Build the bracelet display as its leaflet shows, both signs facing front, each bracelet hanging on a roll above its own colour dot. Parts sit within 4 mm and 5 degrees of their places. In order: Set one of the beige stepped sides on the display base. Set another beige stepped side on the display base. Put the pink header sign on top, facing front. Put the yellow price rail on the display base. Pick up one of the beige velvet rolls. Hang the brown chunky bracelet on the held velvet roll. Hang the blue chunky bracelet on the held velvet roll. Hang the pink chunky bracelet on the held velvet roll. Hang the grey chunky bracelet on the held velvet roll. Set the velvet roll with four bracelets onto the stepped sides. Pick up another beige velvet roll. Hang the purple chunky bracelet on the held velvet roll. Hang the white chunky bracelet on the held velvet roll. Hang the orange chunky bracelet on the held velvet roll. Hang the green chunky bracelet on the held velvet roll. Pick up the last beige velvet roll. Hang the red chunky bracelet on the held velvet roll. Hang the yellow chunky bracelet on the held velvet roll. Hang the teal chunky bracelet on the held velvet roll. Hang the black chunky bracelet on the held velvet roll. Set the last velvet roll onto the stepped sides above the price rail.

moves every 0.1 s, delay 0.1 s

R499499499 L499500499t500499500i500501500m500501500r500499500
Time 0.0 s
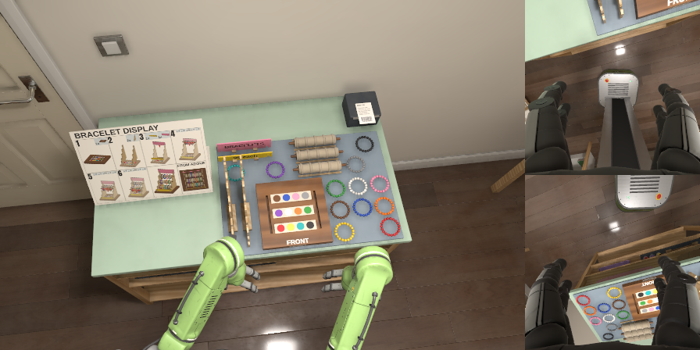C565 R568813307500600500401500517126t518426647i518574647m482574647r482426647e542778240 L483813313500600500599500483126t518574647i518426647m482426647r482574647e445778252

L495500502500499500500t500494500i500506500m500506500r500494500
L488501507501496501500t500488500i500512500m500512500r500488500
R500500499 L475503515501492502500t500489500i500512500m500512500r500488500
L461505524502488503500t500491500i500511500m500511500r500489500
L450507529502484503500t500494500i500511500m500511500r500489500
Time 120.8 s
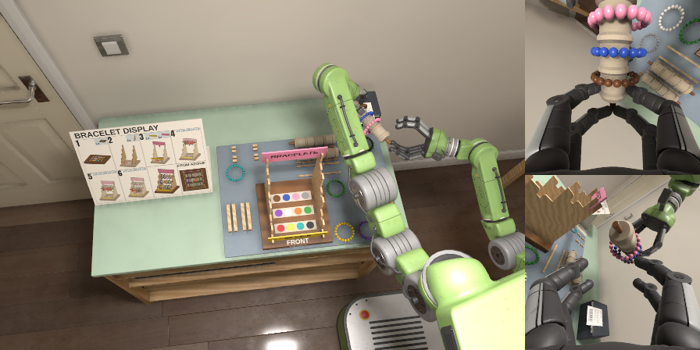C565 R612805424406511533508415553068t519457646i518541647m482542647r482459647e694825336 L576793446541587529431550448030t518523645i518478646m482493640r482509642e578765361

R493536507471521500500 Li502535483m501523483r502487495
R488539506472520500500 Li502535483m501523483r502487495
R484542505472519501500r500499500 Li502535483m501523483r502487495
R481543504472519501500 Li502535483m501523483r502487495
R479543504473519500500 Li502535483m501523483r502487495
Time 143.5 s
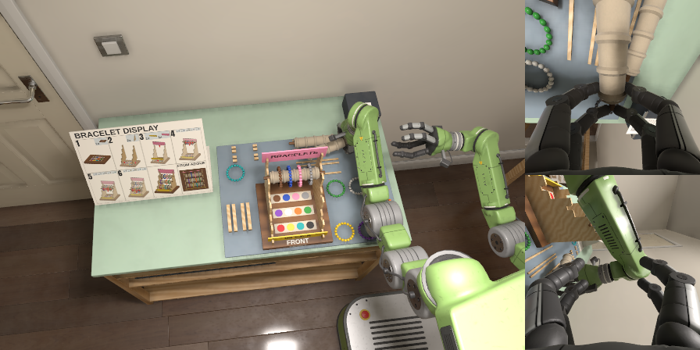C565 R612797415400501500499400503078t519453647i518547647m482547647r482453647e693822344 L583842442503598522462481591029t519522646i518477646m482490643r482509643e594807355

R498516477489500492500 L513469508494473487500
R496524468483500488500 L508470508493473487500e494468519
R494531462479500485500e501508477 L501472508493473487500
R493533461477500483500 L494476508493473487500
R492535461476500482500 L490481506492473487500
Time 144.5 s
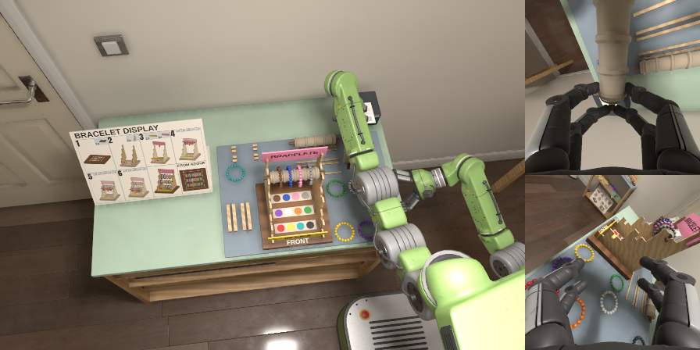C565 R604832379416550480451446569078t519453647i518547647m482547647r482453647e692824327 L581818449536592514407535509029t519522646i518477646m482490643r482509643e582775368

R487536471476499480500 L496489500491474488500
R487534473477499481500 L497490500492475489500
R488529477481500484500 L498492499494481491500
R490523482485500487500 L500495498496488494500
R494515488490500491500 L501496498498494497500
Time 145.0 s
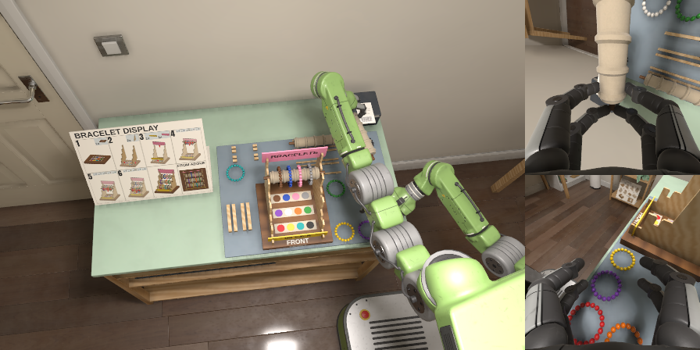C565 R598849367433562459441490580078t519453647i518547647m482547647r482453647e686822330 L580814450546587518418549471029t519522646i518477646m482490643r482509643e578771367

R497509492494500495500
hold
hold
hold
hold
Lt499472486i500541478m500525486r500475486
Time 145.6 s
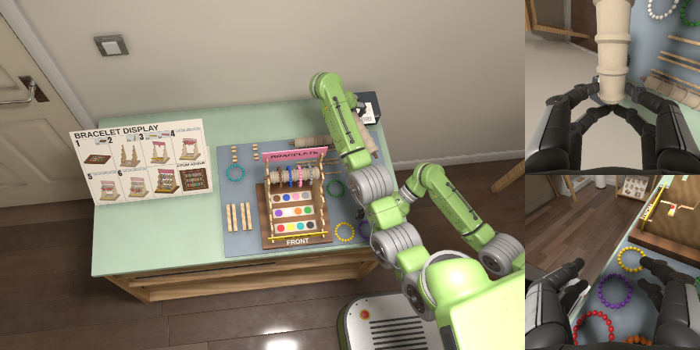C565 R596852364437562454441500581078t519453647i518547647m482547647r482453647e683820332 L580814450546587519420550468029t519522646i518477646m482490643r482509643e578771366

R500500500 L502499498
hold
L502499498499500500500
hold
hold
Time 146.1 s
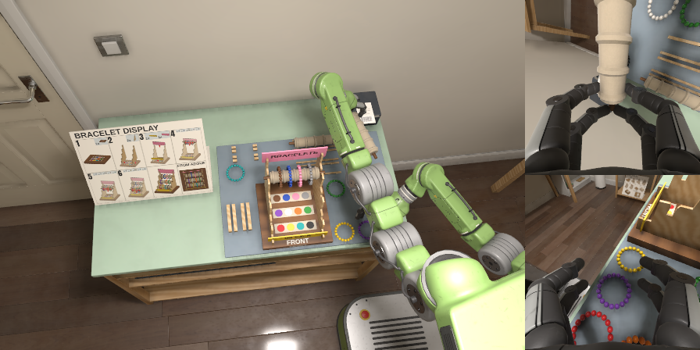C565 R596853364437562454441500581078t519453647i518547647m482547647r482453647e683820332 L580814450546587518420550468029t518522646i518477646m482490643r482509643e578770367

R501506500
R501513500
R501517500
R501517500t500503500i500498500m500497500r500503500
R501514500t500505500i500496500m500495500r500505500
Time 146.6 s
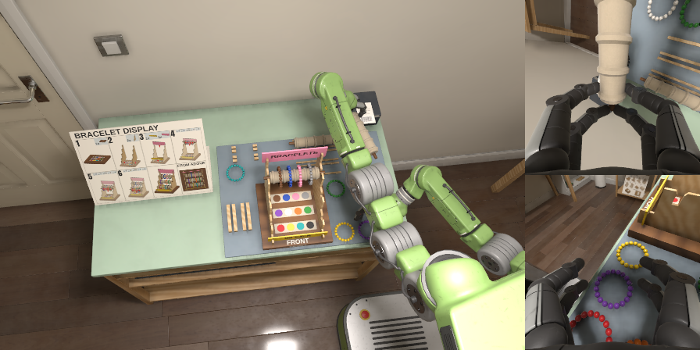C565 R596858365437562454441500581078t519453647i518547647m482547647r482453647e683822332 L580814450546587518420550468029t518522646i518477646m482490643r482509643e578770367

R501509499t500505500m500495500r500505500
R501504499t500505500i500496500m500495500r500505500
Rt500504500i500495500m500495500r500505500
Rt500504500i500495500
R501501499500500499500 L501499498
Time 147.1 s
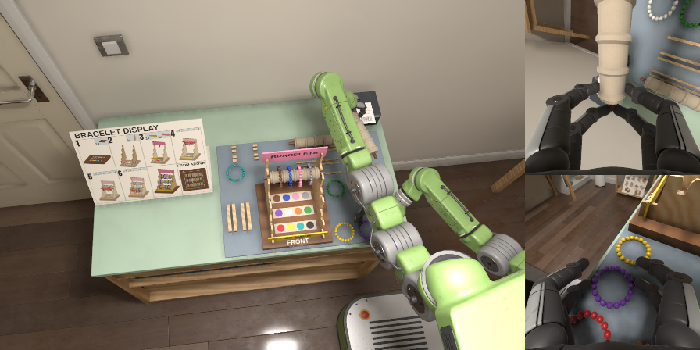C565 R596862365437562454441500581064t519460647i518540647m482542647r482457647e683822332 L580814450546587518420550468029t518522646i518477646m482490643r482509643e578770367

Rt500511498i500485498m500483498r500517498 Lt500471486r500476487
Rt500518496i500474494m500472494r500529494
Rt500516496m500472494
Rt500491501i500510501m500497500r500501500
Rt500485503m500496500
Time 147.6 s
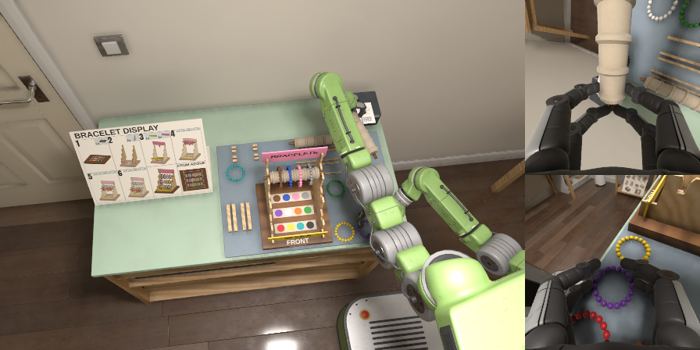C565 R596862365437563454441500581027t519475644i518519643m482541646r482461646e683822333 L580814450546587518420550468029t518522646i518477646m482490643r482509643e578770367

R502501498i500519504
Rm500495500r500503500
Rm500494500
R502497498r500504500
R502490498m500493500r500505501
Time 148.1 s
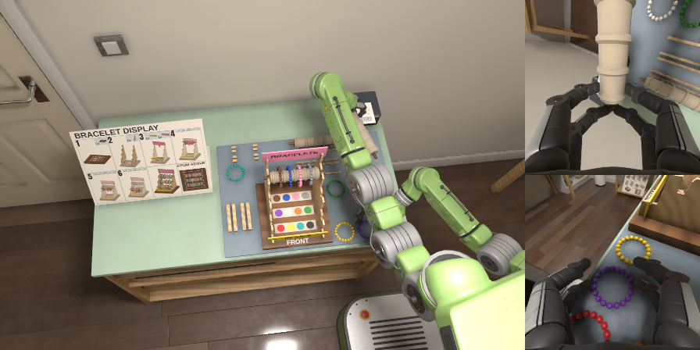C565 R596861365437563454441500581059t519462646i518538647m482541646r482459646e683822332 L580814450546587518420550468029t518522646i518477646m482490643r482509643e578770367

R501479499504500502500m500493500
R501470500511500505500m500493500r500507500
R502468502518500508500m500493500
R503472505525500512500r500508499
R505475510530500514500m500492500r500509499 Lm500524487r500477488
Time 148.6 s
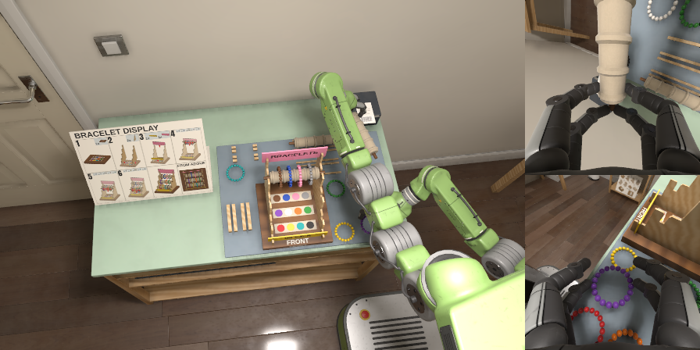C565 R596848367430565470443473577059t519462646i518538647m482540647r482459647e687823326 L580814450546587518420550468029t518522646i518477646m482490643r482509643e578770366

R507475516531501514500r500509499
R509473522531501513500m500491499r500509499
R511472528531501512500r500510499
R511471531530501512500m500490499
R509471533529501512500r500511499
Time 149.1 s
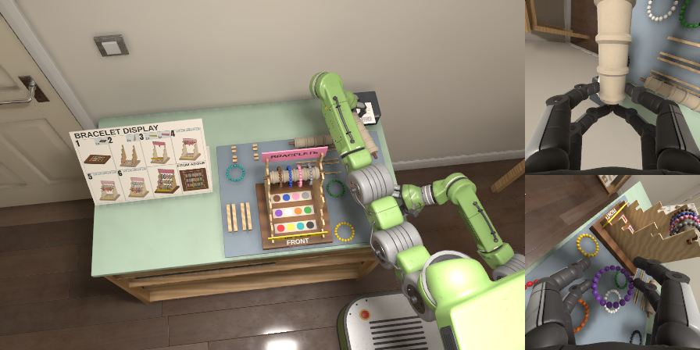C565 R600833381416553506456424548060t519462646i518538647m482540647r482459647e695828318 L580814450546587518420550468029t518522646i518477646m482490643r482509643e578770367

R506471532530500511500m500490498r500511498
R502471530530500511500r500512498
R499475524528501510500m500489498
R497480519524501509500r500512498
R496485513519500507500r500512498
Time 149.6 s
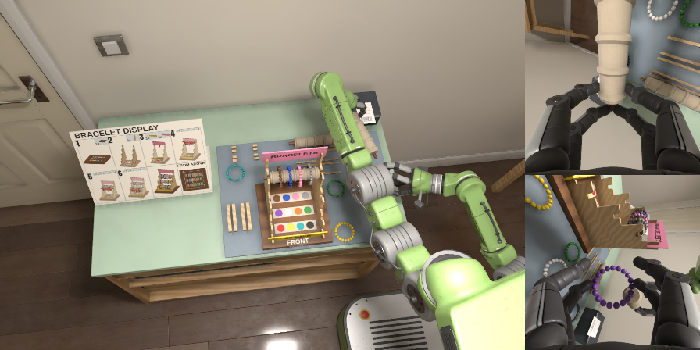C565 R601820395408530526471405507060t519462646i518538647m482540647r482460647e696830318 L580814450546587518420550468029t518522646i518477646m482490643r482509643e578770367

R498489507513500505500m500488498r500513498
R499494503507501503500m500487498
R500498500
R501499499501500500500m500486499r500514499
hold
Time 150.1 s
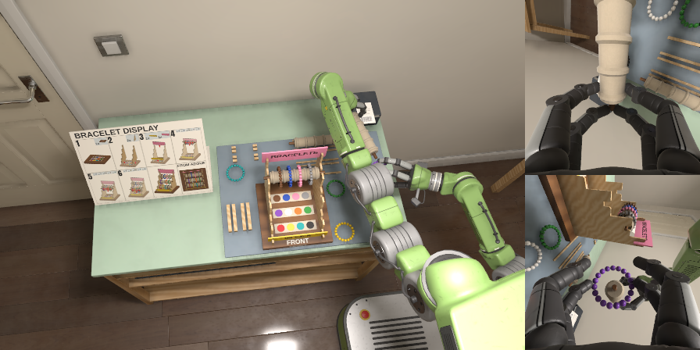C565 R599816399407520531476403491060t519462646i518538647m482540646r482460646e696832318 L580814450546587518420550468029t518522646i518477646m482490643r482509643e578770367

R501499499
Rm500485498r500515498
R499499503
R495499511r500516498 Lt500470485i499541477m499524488
R491499521499500500500
R488500530m500484498
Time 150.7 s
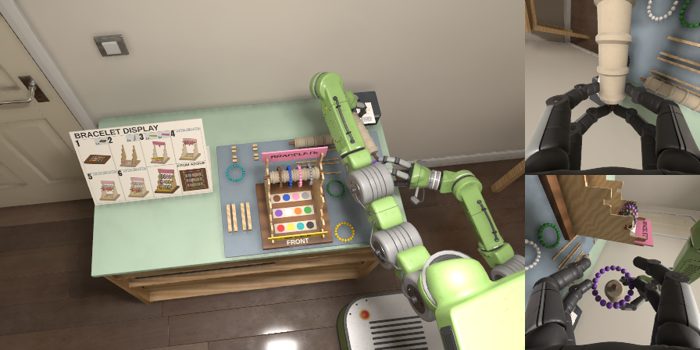C565 R598816401407520531476403491060t519462646i518538647m482540647r482460647e695831320 L580814450546587518419550468029t518522646i518477646m482490643r482509643e578770367

R486500535r500517498
R486499537500500500500r500517497
R487498537m500483498
R487499536r500518497
R488499534 Li499540478m499524487r499478489
